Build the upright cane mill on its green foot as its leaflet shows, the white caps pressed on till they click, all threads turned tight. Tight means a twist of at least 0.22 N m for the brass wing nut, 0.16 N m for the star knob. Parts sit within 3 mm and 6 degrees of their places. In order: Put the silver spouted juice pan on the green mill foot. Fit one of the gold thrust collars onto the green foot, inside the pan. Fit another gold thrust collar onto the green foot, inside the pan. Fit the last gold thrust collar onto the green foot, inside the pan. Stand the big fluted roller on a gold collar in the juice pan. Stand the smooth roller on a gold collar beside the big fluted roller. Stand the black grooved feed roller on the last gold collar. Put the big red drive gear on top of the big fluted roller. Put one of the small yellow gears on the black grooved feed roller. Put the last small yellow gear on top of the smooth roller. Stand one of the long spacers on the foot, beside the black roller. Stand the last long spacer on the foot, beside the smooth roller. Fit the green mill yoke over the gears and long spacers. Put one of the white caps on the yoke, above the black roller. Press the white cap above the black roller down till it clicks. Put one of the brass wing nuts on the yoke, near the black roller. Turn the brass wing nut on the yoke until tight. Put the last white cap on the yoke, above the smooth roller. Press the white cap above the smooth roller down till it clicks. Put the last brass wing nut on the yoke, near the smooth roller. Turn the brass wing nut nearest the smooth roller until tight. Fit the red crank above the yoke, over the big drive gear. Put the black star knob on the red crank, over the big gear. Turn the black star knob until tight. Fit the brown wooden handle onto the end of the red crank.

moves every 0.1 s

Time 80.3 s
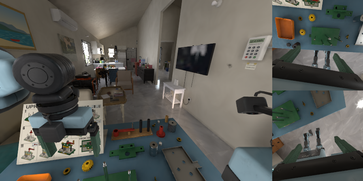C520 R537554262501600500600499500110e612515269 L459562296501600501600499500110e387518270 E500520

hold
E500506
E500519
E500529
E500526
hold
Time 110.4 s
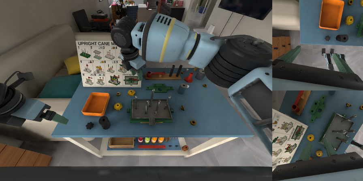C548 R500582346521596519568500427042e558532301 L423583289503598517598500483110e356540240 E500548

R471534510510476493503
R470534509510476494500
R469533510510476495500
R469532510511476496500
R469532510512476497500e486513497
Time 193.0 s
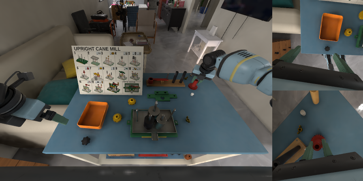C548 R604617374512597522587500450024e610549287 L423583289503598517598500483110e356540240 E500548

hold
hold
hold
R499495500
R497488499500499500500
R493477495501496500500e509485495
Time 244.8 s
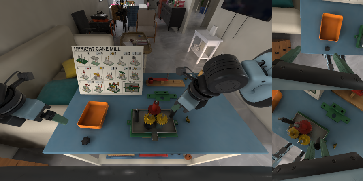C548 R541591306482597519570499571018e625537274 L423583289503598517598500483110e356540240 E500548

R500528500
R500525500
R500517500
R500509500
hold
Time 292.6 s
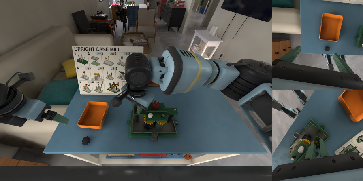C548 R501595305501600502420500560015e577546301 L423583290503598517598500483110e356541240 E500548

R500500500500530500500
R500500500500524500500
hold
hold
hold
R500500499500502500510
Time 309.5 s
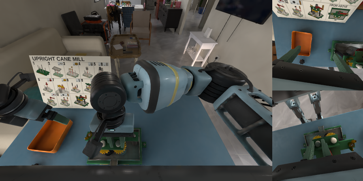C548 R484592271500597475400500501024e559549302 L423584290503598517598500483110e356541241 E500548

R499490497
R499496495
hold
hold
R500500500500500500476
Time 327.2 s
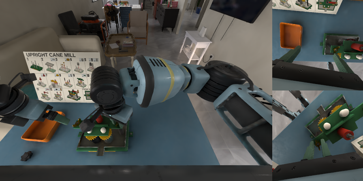C548 R482595290500600501409500542030e558548302 L423584290503598517598500483110e356541241 E500548

R502490500
R510492507
R518497513
R522500507e523498500
R520501495e520498500
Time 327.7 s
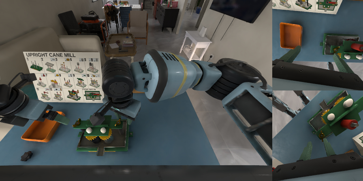C548 R489592293499600501409499542039e565546302 L423584290503598517598500483110e356541241 E500548

R513501483
R504501474
R491500474
R482500479
R477500492
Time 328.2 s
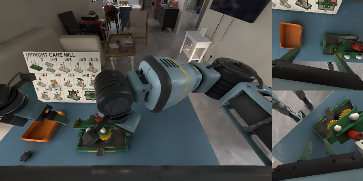C548 R487592283500600501409500542038e562546302 L423584290503598517598500483110e356541241 E500548

R479501506
R487501518
R498500525
R510500525
R519500519
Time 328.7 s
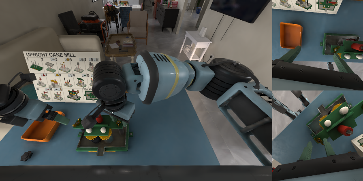C548 R485593292500600501409500542038e560546302 L423584290503598517598500483110e356541241 E500548

R522500507
R520500493
R512501481
R502501474
R490500475e484497500
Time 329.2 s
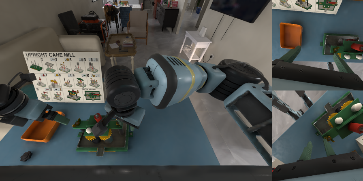C548 R491593286500600501410499543038e567547302 L423584290503598517598500483110e356541240 E500548

R481500480e477496500
R477500493
R480501507
R489500519
R499500526
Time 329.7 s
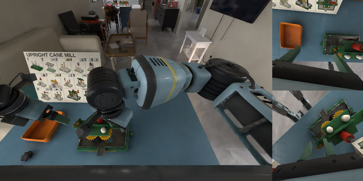C548 R483593288500600501409500542038e558546302 L423585290503598517598500483110e356541241 E500548

R511500525500500501500
R519500518
R522500504
R519500491
R511500480
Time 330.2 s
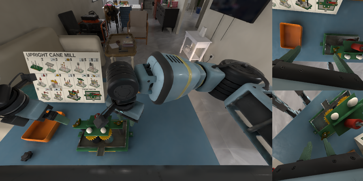C548 R491593291499600501409499542038e567547302 L423585290503598517598500483110e356541241 E500548

R501500474
R489501475
R480501481
R477500495
R480499507499498500500
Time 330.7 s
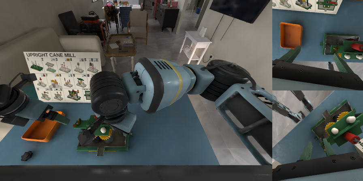C548 R484594284500600501409500542038e559547302 L423585290503598517598500483110e356541241 E500548

R488494508500490500500
R496490504500479500500e496490500
R500491505500465501500
R501496510501454501500
R500500513501449500500
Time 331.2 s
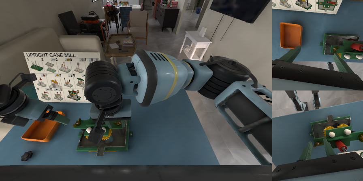C548 R482590288500600501401500484038e557544302 L423585290503598517598500483110e356541241 E500548

R499501512501447500500
R499502507500447500500e501499500
R500504503500449500500e501499500
R500508500501458500500
R500512500501471500500
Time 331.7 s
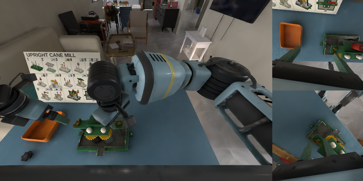C548 R482593291500600501449501414038e558545302 L423585290503598517598500483110e356541241 E500548

R500511500500483500500
R500508500500493501462
R500505500
R500502500500501500500
hold
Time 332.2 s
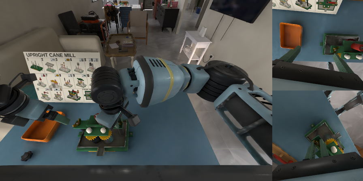C548 R482596291500600501458501409015e558547302 L423585290503598517598500483110e356541241 E500548

hold
hold
R499500498499515500500
R499500498499530500500
R499500498499535500500
R499500498499536500500
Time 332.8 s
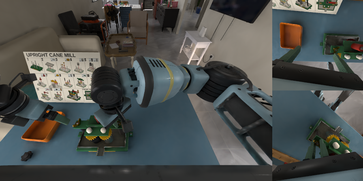C548 R482596291500600501430501429015e558548302 L423585290503598517598500483110e356541241 E500548

R499500498499536500500
R499500498499536500500e499499500
R499500498499536500500
R499500498499536500500
R499500498499537500500
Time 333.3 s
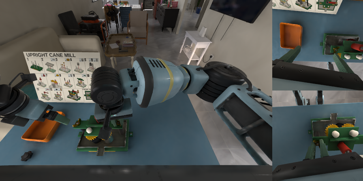C548 R482596291500600501401500488015e558548302 L423585290503598517598500483110e356541241 E500548

R498500498499537501500
R498500498499536501500
R498500498499536501500
R498500498499536501500
R498500498499535501500
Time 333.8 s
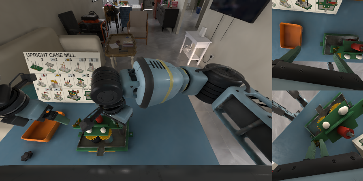C548 R482596291500600501414499552015e558550302 L423585290503598517598500483110e356541241 E500548

R500500500500494500500
hold
hold
hold
hold
R499500500500516500500
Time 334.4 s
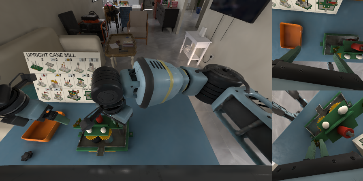C548 R482596291500600501412500547015e558550302 L423585290503598517598500483110e356541241 E500548

R499500500500529500500
R500500500500523500500
hold
hold
hold
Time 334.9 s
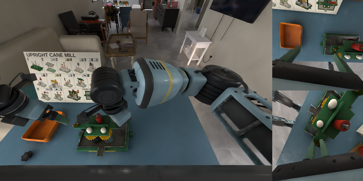C548 R482596291501600501428500569015e558551302 L423585290503598517598500483110e356541241 E500548

R500500500500502500510
R500500500500502500509
hold
hold
hold
hold
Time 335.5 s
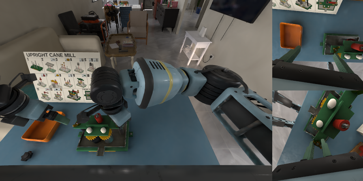C548 R482596291501600501429500571024e558551302 L423585290503598517598500483110e356541241 E500548

R500494500 L503500506500498500497
R501487500 L508500514499495500488
R505479500500503501500e505482501 L514500525499491500500
R511476500500507501500e513472502 L518501534499487501491
R524482500499515501500e526478501 L521501538498486501500
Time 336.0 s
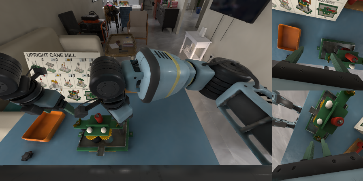C548 R484588291500600502433499574024e560543302 L428585300501599516600500496089e361541254 E500548

R536491499498523501500e538493499 L522500539498486500491
R542496499498528502500e546500496 L522499541499485500500
R545500499498530502500 L522500540499485500488
R546500499499531502500 L522501540499485500500
R545500500499530502500 L522501539499485500489
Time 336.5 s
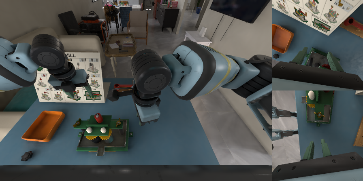C548 R507586290496600500478499597024e585543300 L440585322497599511597500523068e376541276 E500548

R546500500499531502500 L522500540499485500500
R546500500500531502500 L522499540499485499497e534496528
R546500500500531503500 L522500540499485499500e535495525
R546500500500530503500 L522499540499485499500
R546499500500530502500 L522499540500486499500
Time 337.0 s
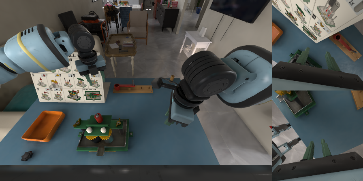C548 R532586290491600504535500594024e613544286 L452585344496600506587500550054e396539292 E500548

R547500500500531501500 L522501540500486499500
R546500500501530502500 L522500540499485499500
R546500500502530502500 L521501538499485499500
R547500500502530501500 L518508532500485499500
R546500501502530501500 L513517525500486499500
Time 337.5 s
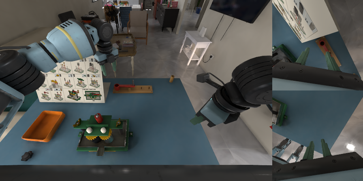C548 R557586290491599511581500559024e634544261 L464587364497600502569501572054e421540301 E500548

R544499501502529501500 L507530515500486499500
R542499500501528501500 L502539506500486499500e508517501
R533500500501521500500 L500544501500486498500e500520500
R521500500501513500500 L500541500500487498500
R510500501501507500500 L499532500500490499500
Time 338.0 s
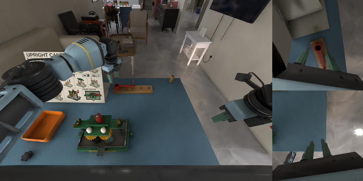C548 R577585290496598517598501519024e643543240 L466606368499600500548501588054e427549302 E500548

L500521500500493499500
R500500500 L500510500
L500503500
hold
hold
hold
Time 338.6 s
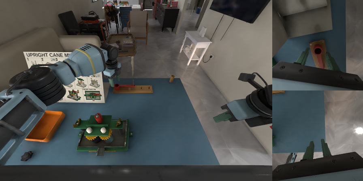C548 R578585290497598518599500517024e644543239 L466612368500600500542500591054e428552301 E500548

Re500506503 L502505500501499500500e497507503
L504511500
L504518500
L503517501
L501520499
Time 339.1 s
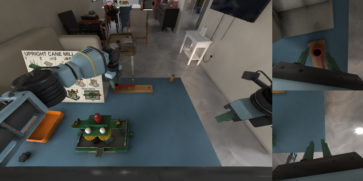C548 R578583290497598518599500517024e644542239 L468617367500600501541499591054e428555301 E500548

L500512500
L500505501
hold
hold
L500500499500500500460
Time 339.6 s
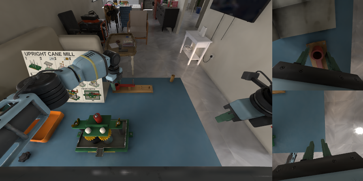C548 R578583290497598518599500517024e644542239 L468620367500600501541499591054e429556301 E500548

L500500499500500500460
L500500500500500500460
L500500500500500500462
hold
hold
L500494500
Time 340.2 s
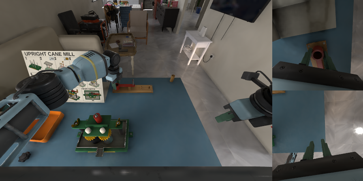C548 R578583290497598518599500517024e644542239 L468620367500600501541500591037e429557301 E500548

L500487500
L501475501
L500467499
L500464493
L499467486e480483499
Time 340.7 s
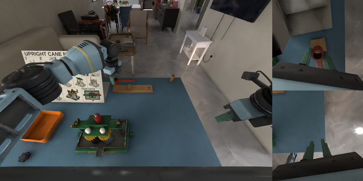C548 R578583290496598518599501517024e644542239 L467605365500600501542499591037e425551301 E500548

L497472475e470486496
L496475466e464489493
L495477461e464492491
L495477460e468492490
L496478459e472493490
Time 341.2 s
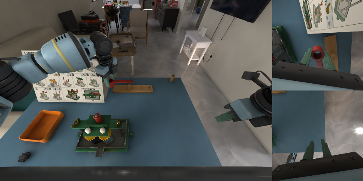C548 R578583289496598518599501517024e644542239 L465592346499600501542499591037e408545297 E500548

L496477459499499499500e474492489
L496477459e476491489
L495477460
L495477460
L496476461
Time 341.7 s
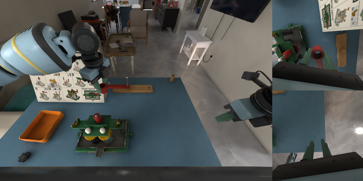C548 R578583289496598518599501517024e644542239 L462579324500600501541499591037e395540291 E500548

L496477460e484483489
L496477460e483476487
L496478461499500499500e486480488
L497481464
L498489473
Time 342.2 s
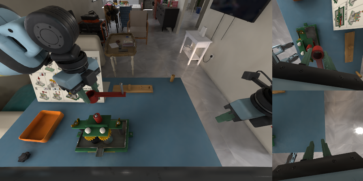C548 R578583289496598518599501517024e644542239 L459569303500600501542499591037e387531285 E500548

L499498483
L500504492
L500505498
L500503500
hold
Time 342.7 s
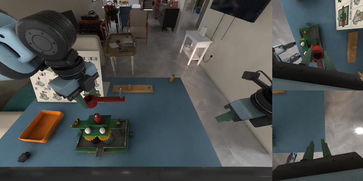C548 R578583289497598518599500517024e644542239 L459570300500600501541500591037e386531284 E500548

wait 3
L501500499
L501501497
L502502496
L502503496500501500500
L502503496
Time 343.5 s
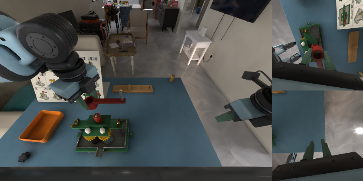C548 R578583289497598518599500517024e644542239 L460572299500600501542500591037e386532284 E500548

L502502496
L502502496
L501503496
L501503496
L502502496
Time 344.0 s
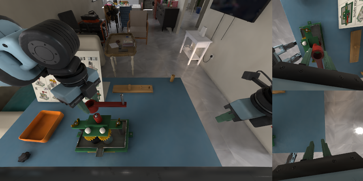C548 R578583289497598518599500517024e644542239 L461573296499600501542500591037e386533284 E500548

L502502496500501499500
L502502496
L502502497
L502502496
L502502496
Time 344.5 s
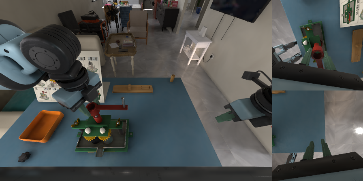C548 R578583289497598518599500517024e644542239 L462575294500600501543500590037e386533284 E500548

L501503497
L501504499
L500504500
L500504500
L500505500
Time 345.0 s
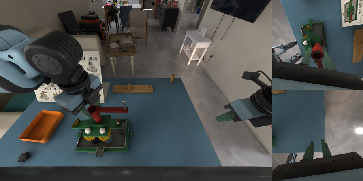C548 R578583289497598518599500517024e644542239 L462577294500600500543500590037e386535285 E500548

L500505500
L500504500
L500504500
L500505500
L500505500
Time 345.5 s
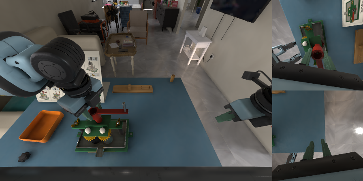C548 R578583289497598518599500517024e644542239 L462580294500600500543500590037e386536285 E500548

L500504500
L500504499
L500504499
L500503500501500500500
hold
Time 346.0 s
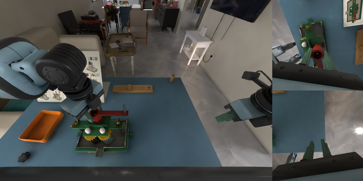C548 R578583289497598518599500517024e644542239 L462583294500600501543499590037e386538285 E500548

hold
hold
L500504500
L500508500
L500511499
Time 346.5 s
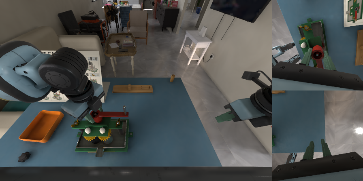C548 R578583289497598518599500517024e644542239 L462585294500600501543499590037e386539285 E500548

L500512499
L500509499
L501504500
hold
L500500500
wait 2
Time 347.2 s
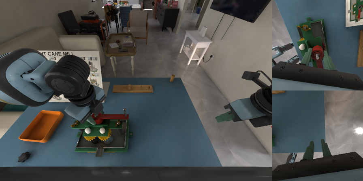C548 R578583289497598518599500517024e644542239 L462589294500600501543499590037e386541285 E500548

L500500500499500500510
L500500500499500500509
L500500500500500500500
hold
hold
hold
